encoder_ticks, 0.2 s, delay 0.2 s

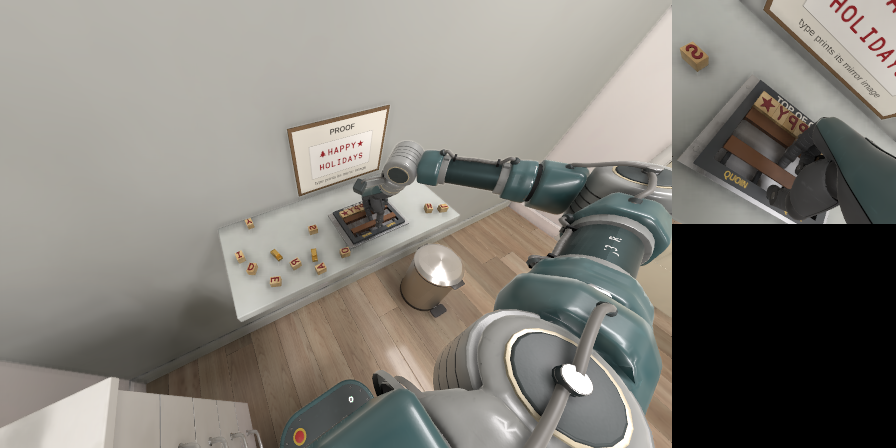R joints 87 84 -98 113 73 -64 36, 443 -352 880, -30 1 -95, 95 -3 -30, 12, tips 15 28 125, 15 65 126, 6 44 74, -10 40 65, -22 39 59. Torso joints 663. Camera 120 -43 1380, 56 -31 -77, -49 -87 0
3040,3001,929,3337,2883,1323,2453,12,15,28,125,15,65,126,6,44,74,-10,40,65,-22,39,59,663

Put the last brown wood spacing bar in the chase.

3039,3019,933,3362,2854,1342,2469,11,15,28,125,15,64,126,6,44,74,-10,40,66,-21,39,59,663
